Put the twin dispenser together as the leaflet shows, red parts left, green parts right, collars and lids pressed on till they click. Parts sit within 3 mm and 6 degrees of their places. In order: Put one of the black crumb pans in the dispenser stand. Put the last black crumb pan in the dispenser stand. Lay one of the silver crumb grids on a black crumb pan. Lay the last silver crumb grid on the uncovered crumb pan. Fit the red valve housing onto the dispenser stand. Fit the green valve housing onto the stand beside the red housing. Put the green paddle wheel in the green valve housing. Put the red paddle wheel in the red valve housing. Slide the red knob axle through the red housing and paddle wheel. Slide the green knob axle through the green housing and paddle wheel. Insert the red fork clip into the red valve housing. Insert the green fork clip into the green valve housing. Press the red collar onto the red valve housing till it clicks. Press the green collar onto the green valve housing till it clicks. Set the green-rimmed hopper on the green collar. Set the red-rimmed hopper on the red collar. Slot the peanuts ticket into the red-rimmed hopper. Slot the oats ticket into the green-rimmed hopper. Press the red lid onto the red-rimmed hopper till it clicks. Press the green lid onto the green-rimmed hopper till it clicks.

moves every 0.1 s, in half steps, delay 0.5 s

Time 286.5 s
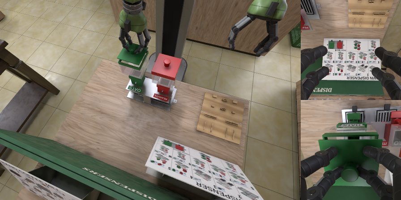C566 R482609359490599495592507462037t518474646i518526646m482515647r482482649e483568436 L581597342483588455593500464070t519543646i518457646m482457647r482543647e578590429

hold
R497502505500502500500
R495504505
R495506505
R497508505
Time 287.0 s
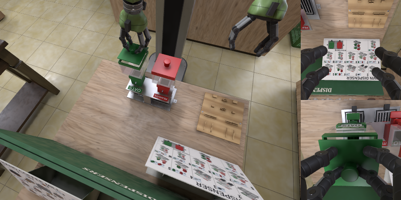C566 R482609359490599495592507462037t518474646i518526646m482515647r482482649e483568436 L582597342483588455593500464070t519543646i518457646m482457647r482543647e578590429

R499510504
R499512504
R499512502
R499512502
R499510502
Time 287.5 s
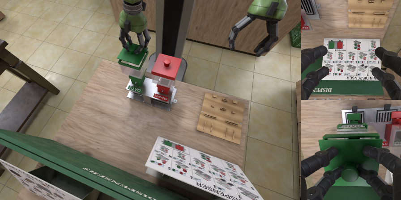C566 R481610359490599495592507462037t518474646i518526646m482515647r482482649e483568437 L582597342483588455593500464070t519543646i518457646m482457647r482543647e578590429

R499510504
Ri500500501m500498499
Ri500501502m500497498
Ri500501503m500495498
Rm500491497
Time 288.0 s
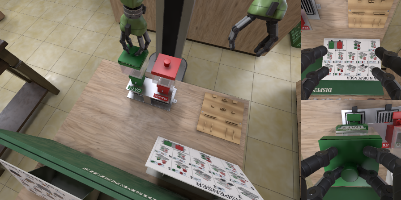C566 R481613359490599495592507462036t518474646i518526646m482515647r482482649e483570437 L582597342483588455593500464070t519543646i518457646m482457647r482543647e578590429

R497508503m500487496
R497514503i500500502m500484495
R497518503
R497522503
R497528505i500503500m500497499
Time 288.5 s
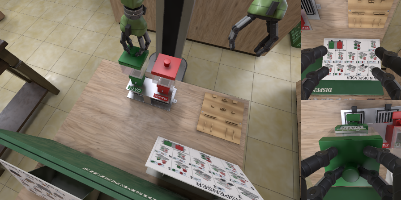C566 R482614359491599494592507461037t518474646i518527647m482517647r482483649e482571437 L582597342483588455593500464070t519543646i518457646m482457647r482543647e578590429

R497532505i500505499m500496498
R495534504i500507499
R497532503i500508502m500493497
R497528505i500505503m500491496
R499520504t500500501i500500503m500489496
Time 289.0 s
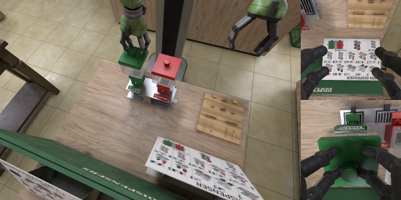C566 R482614359492599494592506462035t518474646i518524647m482514647r482481649e482571437 L582597342483588455593500464070t519543646i518457646m482457647r482543647e578590429

R497510505
R497504505i500496503m500496500
R497498505i500494503m500494501
R499496504i500492502m500491500
R499494504i500494503m500488499
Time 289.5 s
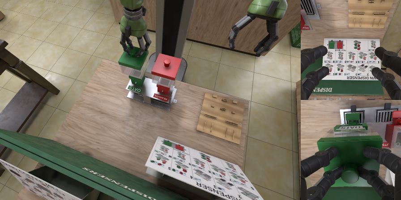C566 R482615359491599494592506461036t518474646i518526643m482516646r482482648e482572437 L582597342483588455593500464070t519543646i518457646m482457647r482543647e578590429

Ri500499503m500485496
Ri500505502m500485494
hold
Ri500508498m500500498
Rm500502498
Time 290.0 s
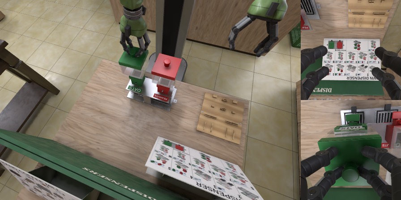C566 R482614359491599495592506461033t518474647i518523646m482516649r482482649e482570437 L582597341483588455593500464070t519543646i518457646m482457647r482543647e578590429

Ri500508498m500503498
R497496505i500505499m500497497
Ri500501500m500493497r500508497
Ri500498501m500492497r500506498
hold
